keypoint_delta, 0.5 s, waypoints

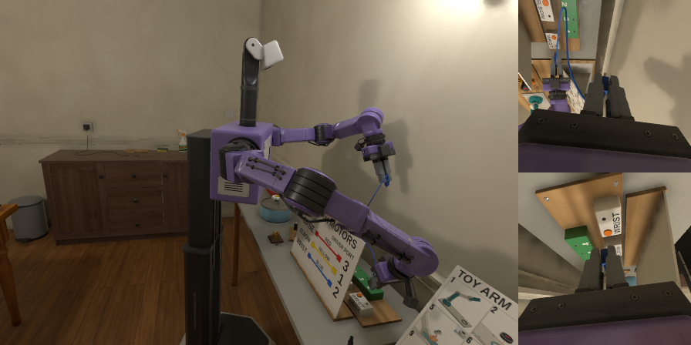R 384 539 709, -14 83 54, -97 0 -25, 11. L 455 266 920, 29 91 -30, 95 -23 22, 11. Base. Camera 1442, 2 28 96, 100 -6 0

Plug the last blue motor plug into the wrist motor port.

R496526498488500496510500502 L524652511453516502473505506 B500500500
